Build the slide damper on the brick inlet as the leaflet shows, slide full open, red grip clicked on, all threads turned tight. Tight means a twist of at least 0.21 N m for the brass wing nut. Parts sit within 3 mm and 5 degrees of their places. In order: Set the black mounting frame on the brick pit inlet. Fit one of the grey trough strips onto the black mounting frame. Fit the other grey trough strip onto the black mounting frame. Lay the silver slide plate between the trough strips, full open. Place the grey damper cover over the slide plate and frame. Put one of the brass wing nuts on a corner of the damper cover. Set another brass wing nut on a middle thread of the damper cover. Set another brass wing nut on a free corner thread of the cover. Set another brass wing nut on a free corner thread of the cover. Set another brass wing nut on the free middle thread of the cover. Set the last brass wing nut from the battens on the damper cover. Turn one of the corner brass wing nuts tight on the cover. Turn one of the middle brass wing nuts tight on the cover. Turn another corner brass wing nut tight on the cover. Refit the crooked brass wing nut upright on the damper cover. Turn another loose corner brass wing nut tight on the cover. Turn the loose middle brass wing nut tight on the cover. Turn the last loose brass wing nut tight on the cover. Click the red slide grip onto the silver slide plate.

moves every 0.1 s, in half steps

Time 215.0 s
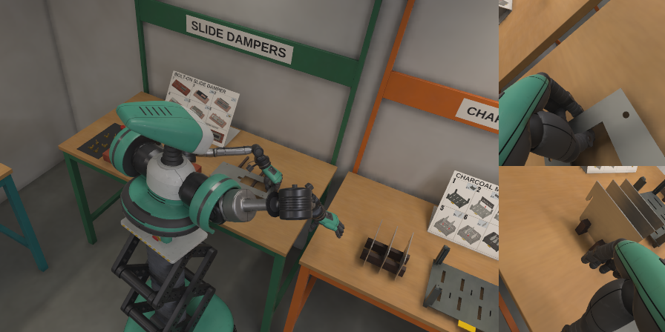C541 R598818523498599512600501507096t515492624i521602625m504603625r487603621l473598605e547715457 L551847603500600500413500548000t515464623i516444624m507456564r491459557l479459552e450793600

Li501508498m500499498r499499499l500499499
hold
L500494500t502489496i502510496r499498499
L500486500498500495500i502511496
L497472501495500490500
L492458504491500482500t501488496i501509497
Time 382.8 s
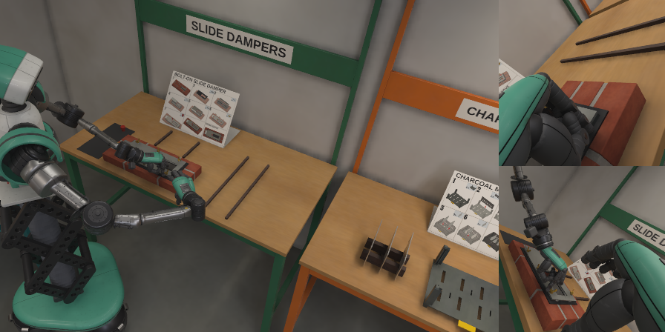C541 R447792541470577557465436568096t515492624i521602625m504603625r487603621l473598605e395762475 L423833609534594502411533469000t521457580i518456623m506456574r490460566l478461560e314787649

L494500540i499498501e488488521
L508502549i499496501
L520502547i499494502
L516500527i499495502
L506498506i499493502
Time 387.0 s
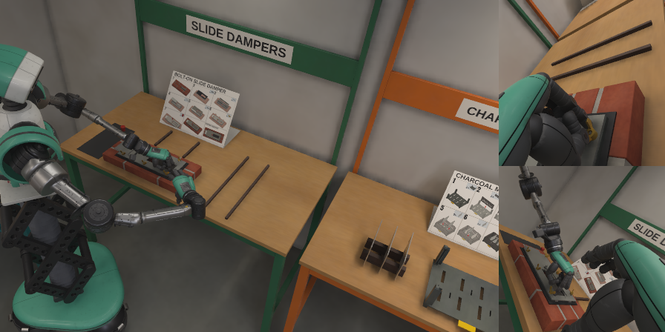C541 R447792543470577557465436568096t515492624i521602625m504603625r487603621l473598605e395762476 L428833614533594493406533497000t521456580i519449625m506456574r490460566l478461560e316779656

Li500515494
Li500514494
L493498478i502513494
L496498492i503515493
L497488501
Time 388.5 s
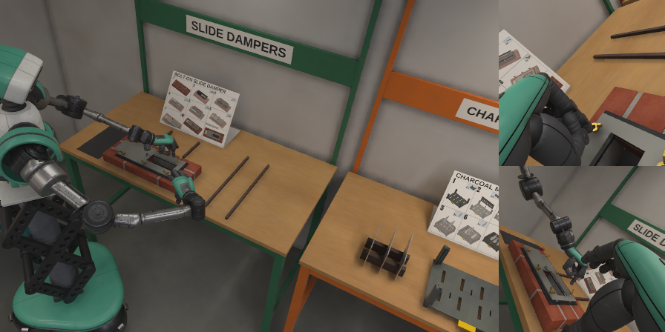C541 R447792542470577557465436568096t515492624i521602625m504603625r487603621l473598605e395762476 L433824635533594508418533454000t521456580i518455624m506456574r490460566l478461560e318779654

L515518543500480500500
L509510524502490501500i499498501
hold
hold
Li500499500
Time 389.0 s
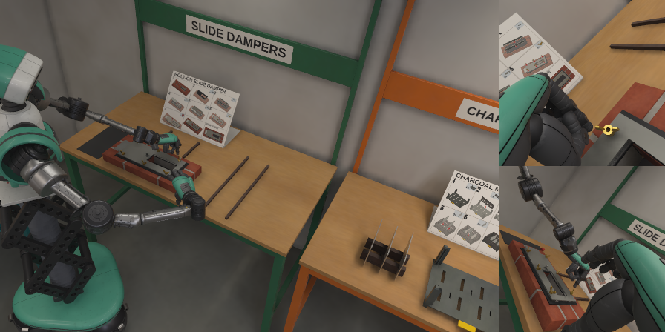C541 R447792542470577557465436568096t515492624i521602625m504603625r487603621l473598605e395762476 L435827641532594511422533446000t521456580i517453624m506456574r490460566l478461560e320780652

hold
Lt500499505i499493502
Lt498504523i497475505
Lt496525541i497456504
Lt495548537i499450498l501500500
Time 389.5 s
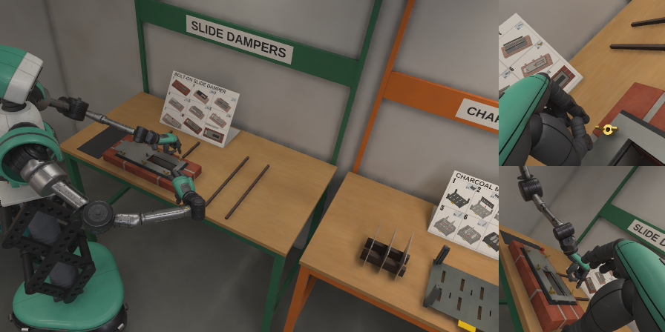C541 R447792542470577557465436568096t515492624i521602625m504603625r487603621l473598605e395762476 L435827641532594511422533447002t519461604i515431629m506456574r490460566l478461560e320780652

Lt496550519i500463495
Lt498533503
Lt499515498
hold
hold
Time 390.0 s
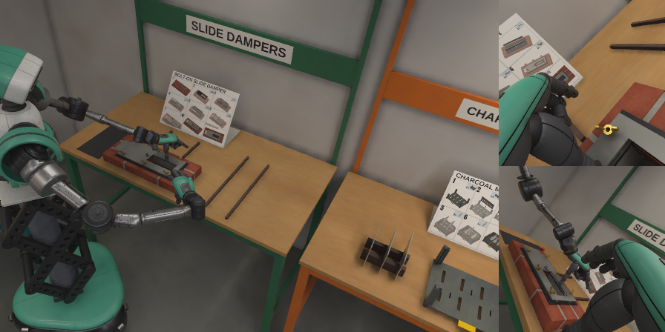C541 R447792542470577557465436568096t515492624i521602625m504603625r487603621l473598605e395762476 L435827641532594511422533447071t515512623i515394624m506456574r490460566l479461560e320780652

L497494490499504502500t500493501i500504501
L494488481498508506500t500489501i500509502
L490480467498516512500t500488501i500511501
L488474460497524516500t500490498i500513497
L492478463497528520500t500489492i500512492
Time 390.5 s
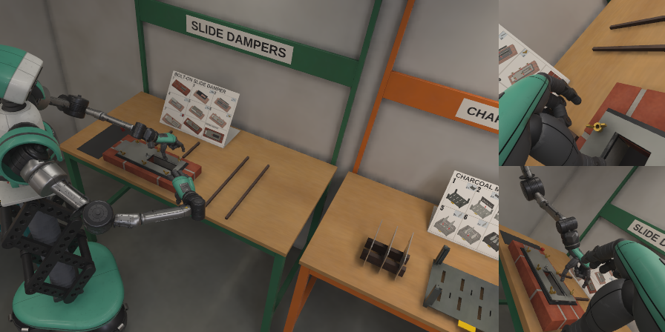C541 R447792542470577557465436568096t515492624i521602625m504603625r487603621l473598605e395762476 L433823633524597506413524457048t515497624i515411624m506456574r490460566l479461560e321778654

L498490474497530522500t500487484i500512485e519470513
L508502488497530520500t501490485i501511486e525468508
L516510503499530521500t501491490i501510491
L524520517499528521500t501489496i501510497
L528528524500526519500t501490498i501506499
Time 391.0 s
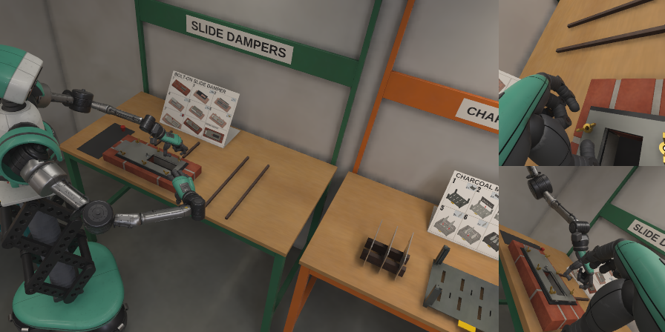C541 R447792542470577557465436568096t515492624i521602625m504603625r487603621l473598605e395762476 L436826633505600501402505482021t517479607i517428608m506456574r490460566l479461560e327770655

L524526523500520513500t500497499i501506499
L517516519499514508500
Lt500501500
L503500503i500501500
Lt501497500
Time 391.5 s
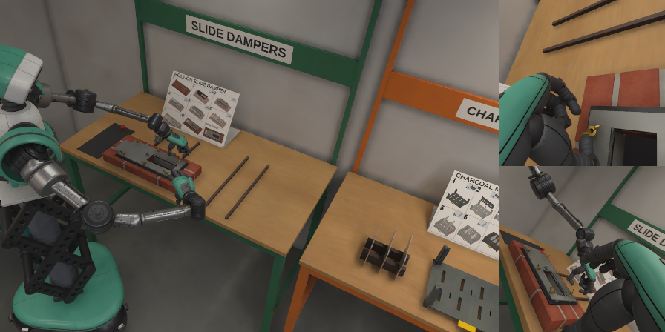C541 R447792542470577557465436568096t515492624i521602625m504603625r487603621l473598605e395762476 L439829636500600500400500491017t517476606i517432607m506456574r490460566l479461560e332768652

Lt500498499i500502499l500500499
Lt500498500i500501500
Lt500495499i501505499m500500499r500500499
Lt501488496i502511495m500500497r500500497l501499498
Lt500499500i500499500m500500501r500499500l501500500
Li499495502m500500501r500500501
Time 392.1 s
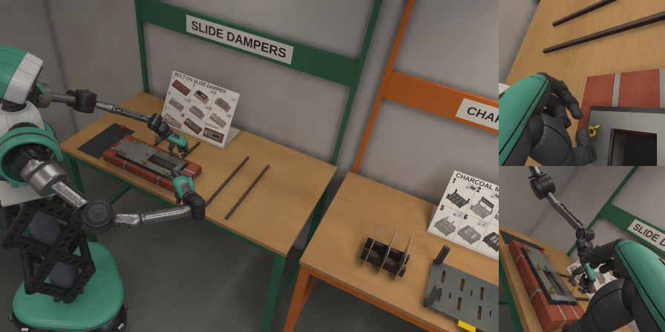C541 R447792542470577557465436568096t515492624i521602625m504603625r487603621l473598605e395762476 L439829636500600500400500491004t518467604i519440605m506456572r490460565l479461558e332768652

Lt500506502m500500502
Lt500503501l500500501
L497502501
L496510501
L494520498
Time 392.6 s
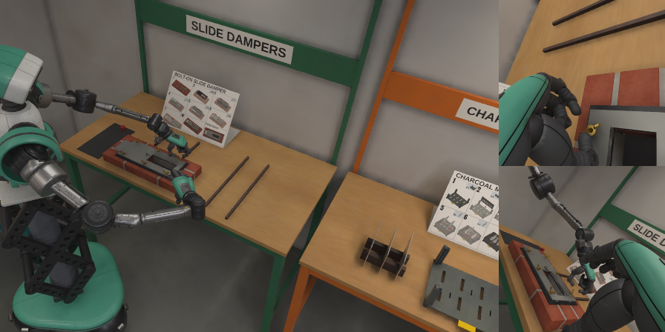C541 R447792542470577557465436568096t515492624i521602625m504603625r487603621l473598605e395762476 L439830636500600500400500491013t517473606i517433608m506456574r490460566l479461560e332769652

L496524499
L498524499
L500522500
L500520500
L499512502
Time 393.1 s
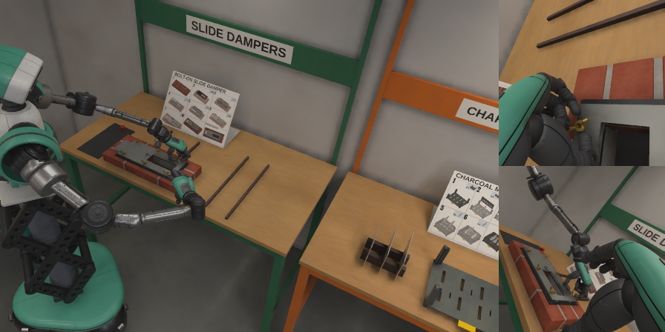C541 R447792542470577557465436568096t515492624i521602625m504603625r487603621l473598605e395762476 L438836636500600500400500491013t517473606i517433608m506456574r490460566l479461560e332771650

hold
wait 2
Lt500499500i500502500
Li500502499r500500499
Li500501500r500499500
Lt500496500i500505500
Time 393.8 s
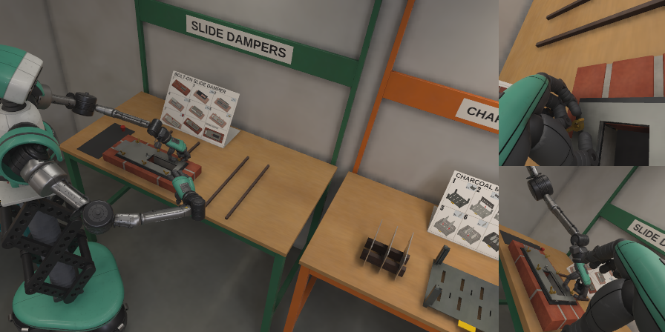C541 R447792542470577557465436568096t515492624i521602625m504603625r487603621l473598605e395762476 L438836636500600500400500491012t517472606i517434608m506457574r490460566l479461560e332771650

Lt500496500
Lt500496500i501505500
Li501505500
Lt500498500i501505500
Lt500498500i500505500
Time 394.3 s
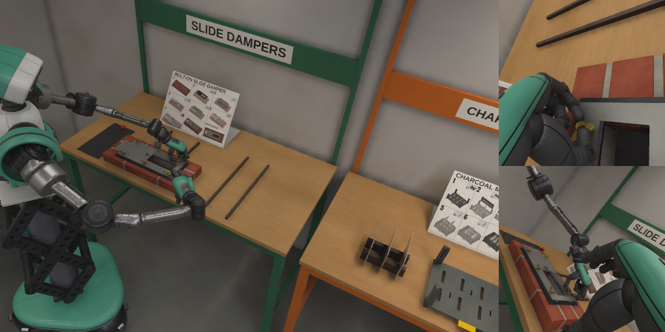C541 R447792542470577557465436568096t515492624i521602625m504603625r487603621l473598605e395762476 L438836636500600500400500491003t517467606i519442608m506457574r490459566l479461560e332771650

Lt500497500i500505500
Lt500497500i500500499
Lt500498500
Lt501499498i501503498r500500499l500500499
L499500502t501497498i501506498m500500497r500500497l500500498
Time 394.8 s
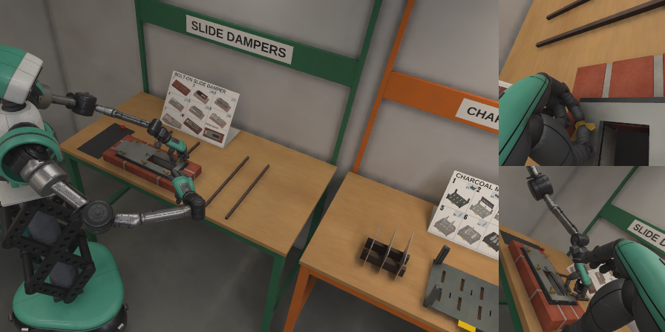C541 R447792542470577557465436568096t515492624i521602625m504603625r487603621l473598605e395762476 L438836636500600500400500491000t518465606i519444607m506456574r490459566l479461559e332771650

Lt500499499i500505499l501500497
Li500502500m500500497r500500497
Lm500500497r500500497l500500497
Lt500497498m500500497
Li500502500r499499498l500499499
